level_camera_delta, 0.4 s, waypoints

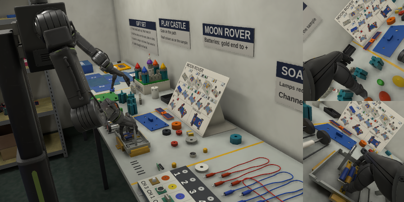R -164 615 1228, -6 99 16, 93 0 38, 38, tips 12 4 105, 12 73 105, 5 37 62, -8 34 53, -18 33 49. L -230 489 1613, 0 100 0, -98 0 -21, 81, tips 13 10 103, 18 -89 104, 3 -90 105, -11 -90 102, -24 -88 86. Base. Camera 1451, -3 35 94, 100 9 0

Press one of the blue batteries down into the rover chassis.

R500466500500500500499t501501500i500500500m500500500r500500501l500500500 L500500500 B500500500
